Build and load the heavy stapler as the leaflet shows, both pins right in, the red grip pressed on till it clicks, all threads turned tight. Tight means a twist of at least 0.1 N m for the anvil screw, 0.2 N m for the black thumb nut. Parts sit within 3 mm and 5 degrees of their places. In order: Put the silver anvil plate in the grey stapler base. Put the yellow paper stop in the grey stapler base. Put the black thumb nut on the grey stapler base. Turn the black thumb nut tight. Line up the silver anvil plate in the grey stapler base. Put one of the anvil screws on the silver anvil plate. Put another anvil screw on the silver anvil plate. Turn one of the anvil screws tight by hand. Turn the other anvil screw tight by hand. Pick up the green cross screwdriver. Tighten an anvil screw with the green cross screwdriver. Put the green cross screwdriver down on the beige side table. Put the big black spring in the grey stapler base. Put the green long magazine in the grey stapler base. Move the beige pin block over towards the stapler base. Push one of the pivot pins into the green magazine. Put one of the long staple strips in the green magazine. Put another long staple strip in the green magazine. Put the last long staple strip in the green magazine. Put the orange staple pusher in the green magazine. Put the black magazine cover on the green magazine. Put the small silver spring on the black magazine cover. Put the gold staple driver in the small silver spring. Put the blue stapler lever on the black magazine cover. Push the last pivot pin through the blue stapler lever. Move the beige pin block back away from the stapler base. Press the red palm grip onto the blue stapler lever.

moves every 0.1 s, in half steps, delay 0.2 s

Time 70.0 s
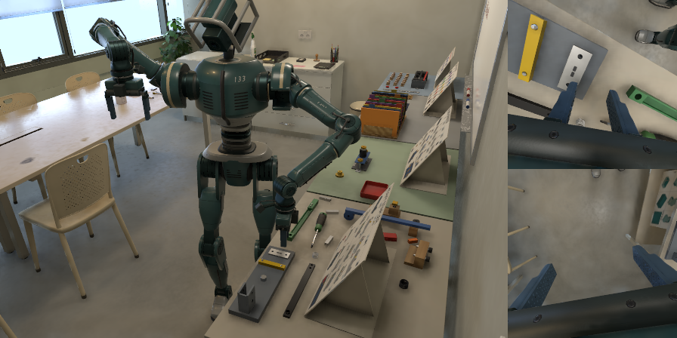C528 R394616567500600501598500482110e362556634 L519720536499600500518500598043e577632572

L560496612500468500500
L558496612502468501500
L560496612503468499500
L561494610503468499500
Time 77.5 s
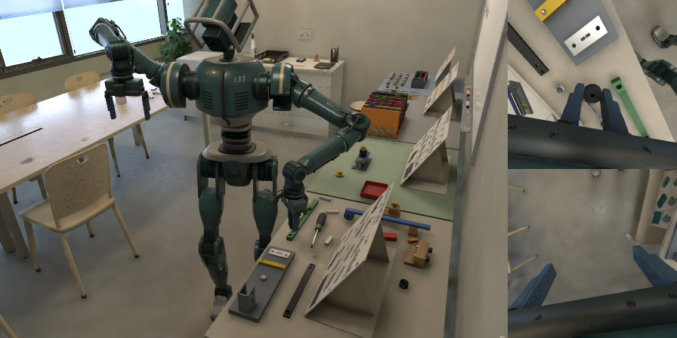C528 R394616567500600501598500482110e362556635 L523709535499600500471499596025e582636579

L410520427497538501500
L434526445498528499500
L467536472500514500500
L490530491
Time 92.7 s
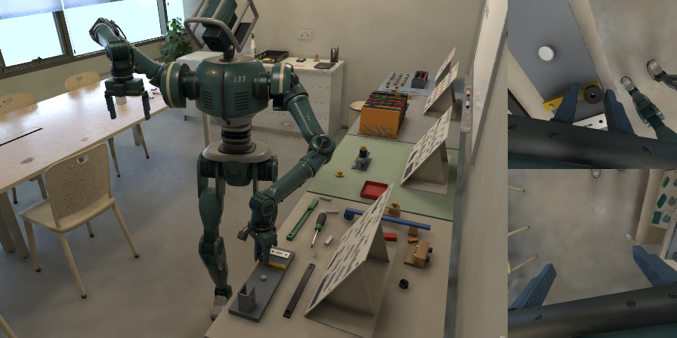C528 R394616567500600501598500482110e362556634 L498724515498600501440498580035e552647564

L500500500500388500500
L500500500501388498500
L500500500503390499500
L500500500502390501500
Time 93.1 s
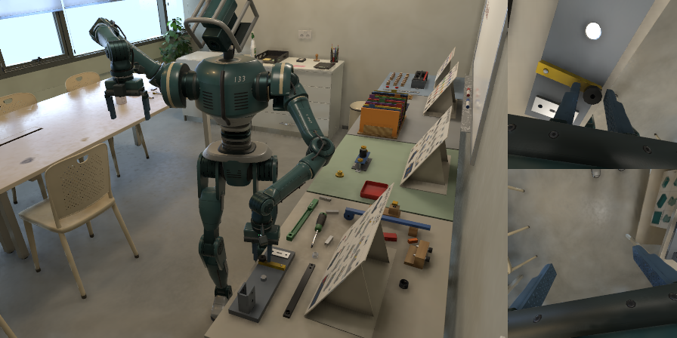C528 R394616567500600501598500482110e362556634 L498724515498600500402498519035e551650566

L498500499500390500500
L498500499501388498500e492522512
L500500500501388498500
L500500500500390500481
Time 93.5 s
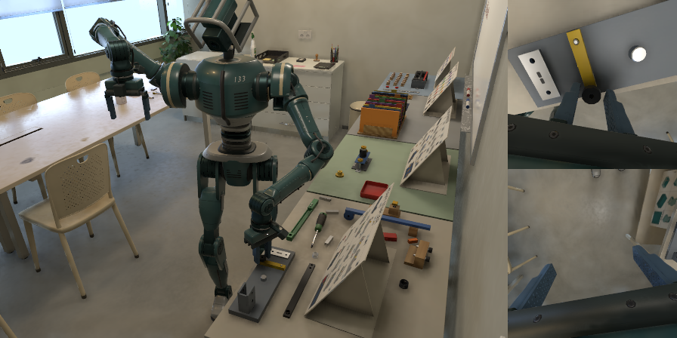C528 R394616567500600501598500482110e362556634 L498724515498600500428499431035e550653568

L500500500500424500500
L500500500502468501500
hold
L497500497500502500500
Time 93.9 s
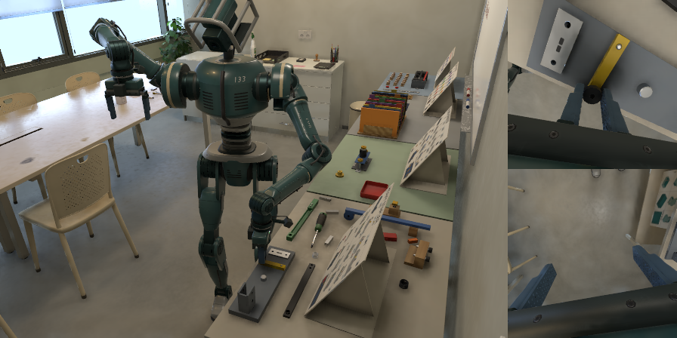C528 R394616567500600501598500482110e362556635 L498724515498600500485500401025e549657570

L497500497498536499500
L497500497497580501500
L499500497499606502500
L499500497497614501500
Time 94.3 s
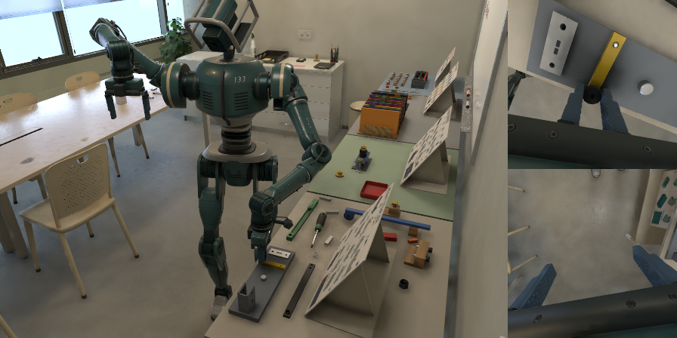C528 R394616567500600501598500482110e362556635 L498724515499600501469500405024e549657570

L498500499497614501500
L498500499499612502500
L498500499499578502500
L498500499499532502500
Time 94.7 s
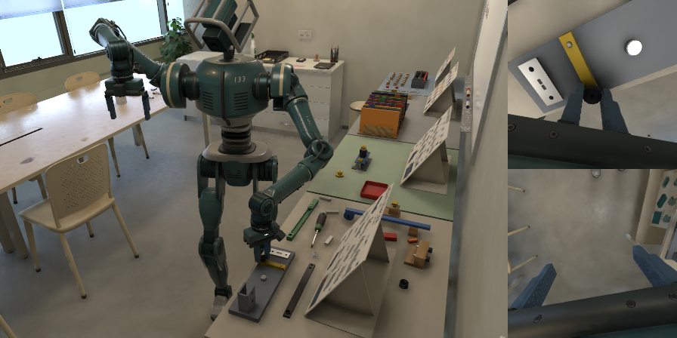C528 R394616567500600501598500482110e362556635 L498724515499600501408499461024e550653567

hold
hold
L500500500499546502500
L499500502499594502500
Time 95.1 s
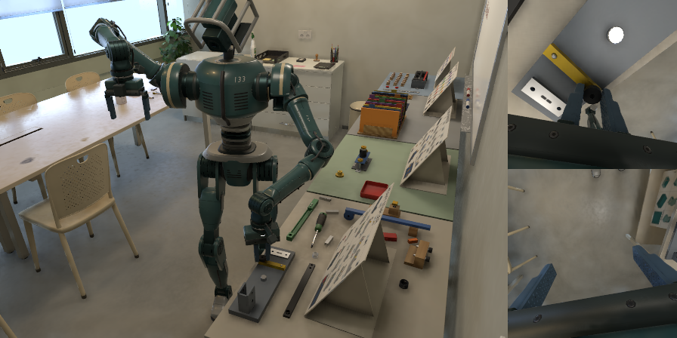C528 R394616567500600501598500482110e362556635 L498724515499600501401499484024e550652567

L499500502499610502500
L499500502499610502500
L501500503499610502500
L501500503499612502500
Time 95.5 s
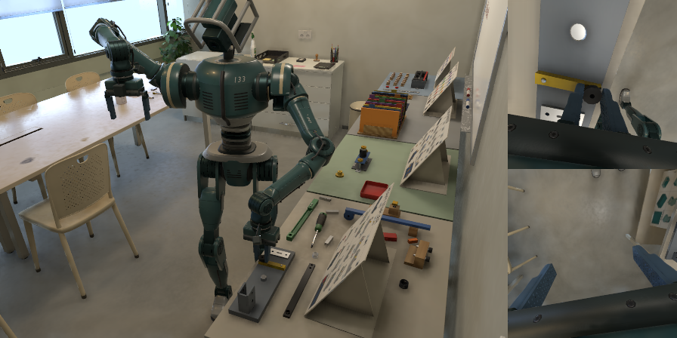C528 R394616567500600501598500482110e362556635 L498724515499600500408499539024e551650565

L502500501500612500500
L502500501500610500500
L502500501500610500500
L502500501498612499500
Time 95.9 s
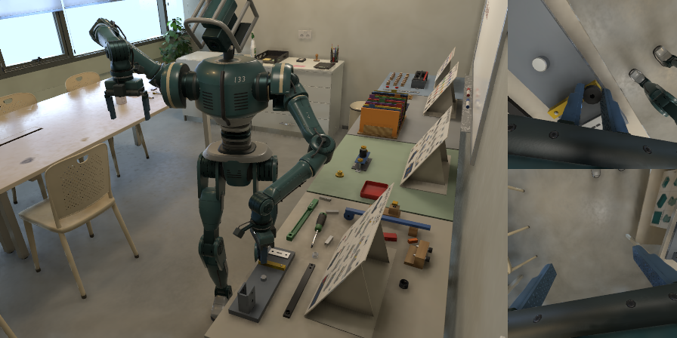C528 R394616567500600501598500482110e362556635 L497724515498600500479499598024e552647564

L502500501498612499500
L503500499500610500500
L503500499499610502500
L503500499497612501500
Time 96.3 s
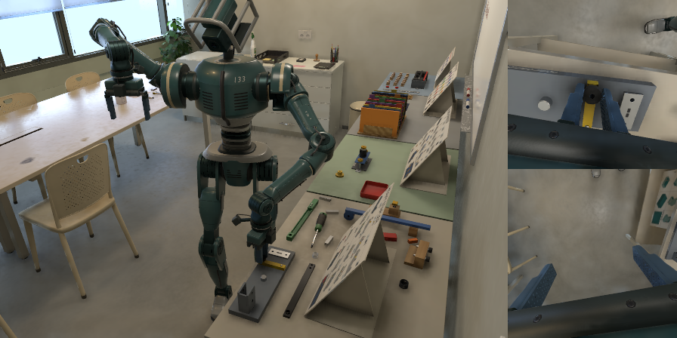C528 R394616567500600501598500482110e362556635 L497724515498600501559500581024e552644563

L503500499497612501500
L503498499497612501500
L501498498499610502500
L501498498500602500511
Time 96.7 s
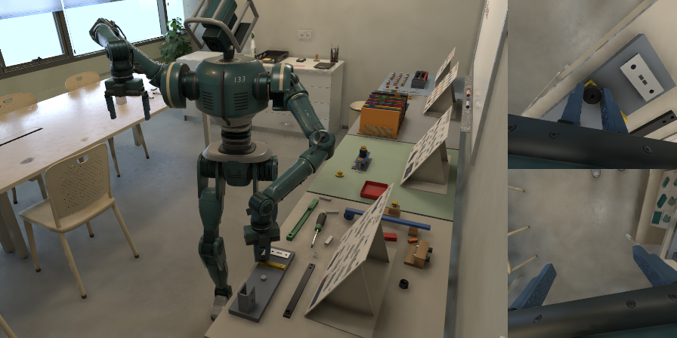C528 R394616567500600501598500482110e362556635 L498724516498600500600502509024e552642561

L501498498500564500500
L500498500499524502500
hold
L500502500500492500500
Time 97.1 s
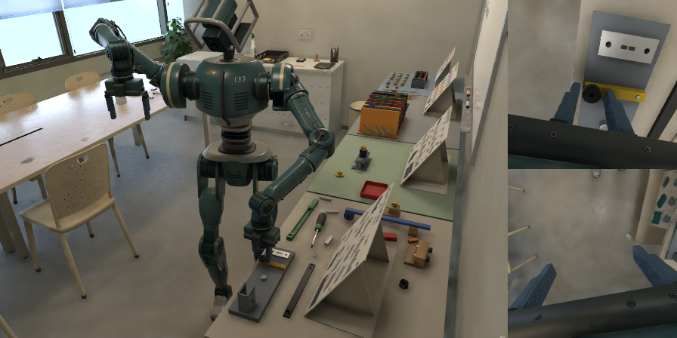C528 R394616567500600501598500482110e362556635 L498724515498600501587502451035e551640561

L500502500501452498500
L500500500501410498500
L500500500500392500500
L498500499500390500500
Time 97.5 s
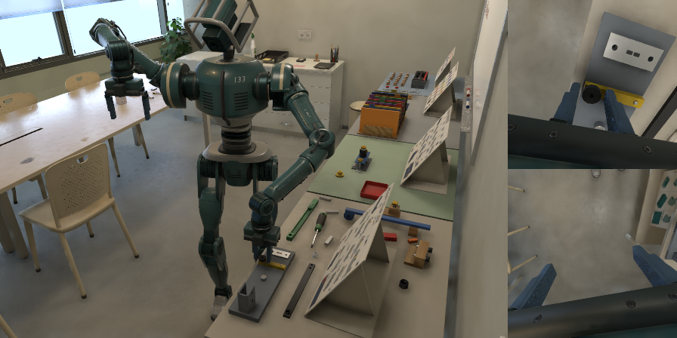C528 R394616567500600501598500482110e362556635 L498724515499600501596501473035e552641561

L500500500502388501500
L500500500502388501500
L500500500501390498500
L498500499501390498500
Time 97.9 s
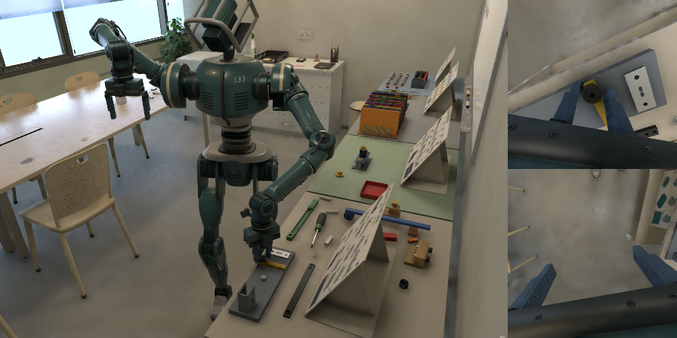C528 R394616567500600501598500482110e362556635 L498724515498600501584501555035e552643562

L500500500500388500500
L500500500500388500500
L500500500500388500500
L500500500502390501500
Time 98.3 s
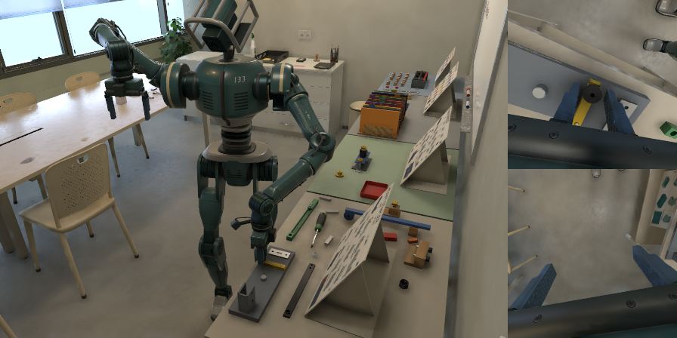C528 R394616567500600501598500482110e362556635 L498724515498600500514500599035e552645563

L500500500503390499500
L499500502501388498500
L498500499500388500500
L501500498500390500500
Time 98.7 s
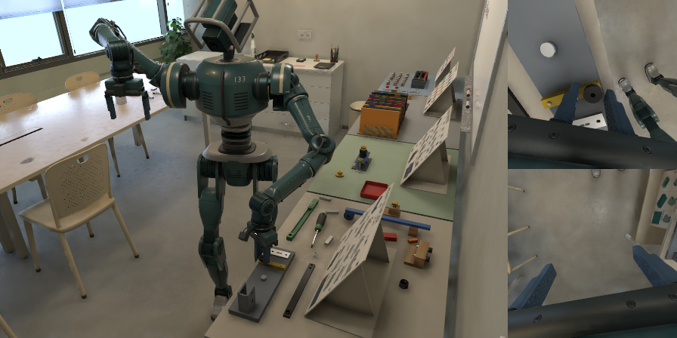C528 R394616567500600501598500482110e362556635 L498724515498600501435498576035e552647564

L500500500501390498500
L500500500501388498500e494520511
L499500502502388501500
L500500500502390501500
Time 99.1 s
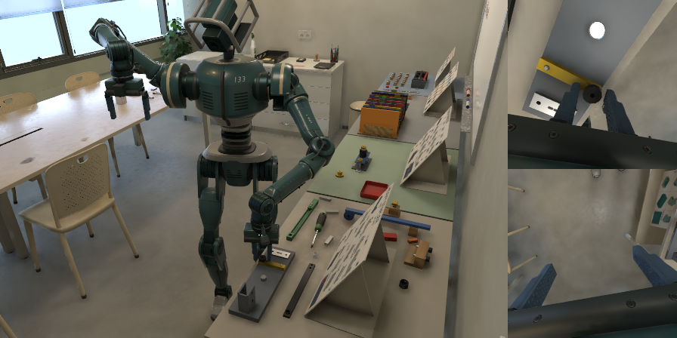C528 R394616567500600501598500482110e362556635 L498724515498600500401498513035e551650566

L500500500501390498500
L500500500501390498500
L498500499500390500500
L500500500500396500500
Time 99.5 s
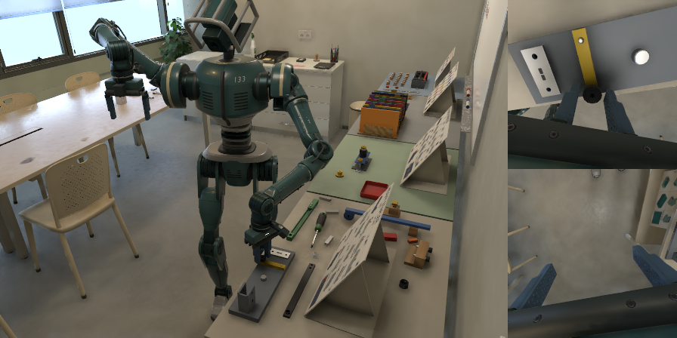C528 R394616567500600501598500482110e362556635 L498724515498600501432499426035e550654568

L500500500500436500500
L500500500500478500500
hold
hold
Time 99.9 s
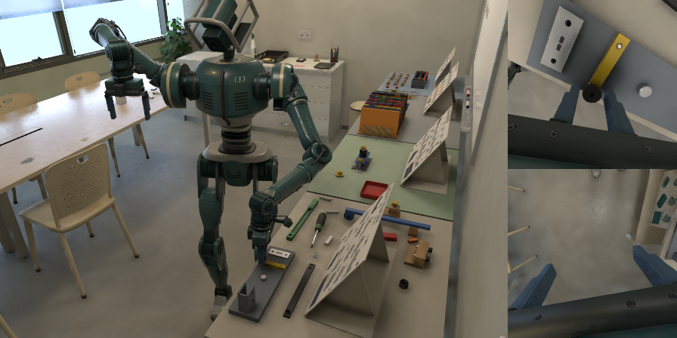C528 R394616567500600501598500482110e362556635 L498724515498600500486500401035e549657570

L500500500500500500481
hold
hold
hold
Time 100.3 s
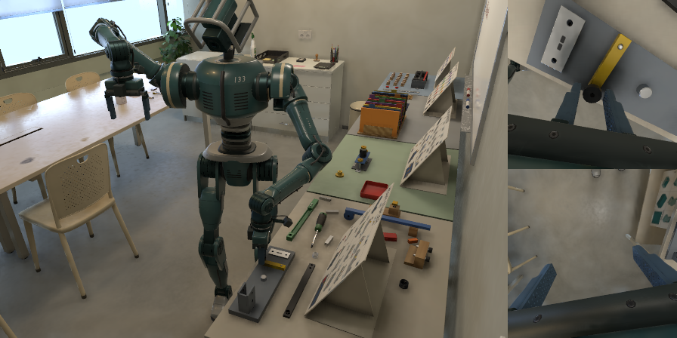C528 R394616567500600501598500482110e362556635 L498724515498600500486500401028e549657570

L500500500500508500500
L498500499500548500500
L500500500500590500500
L500500500500606500500
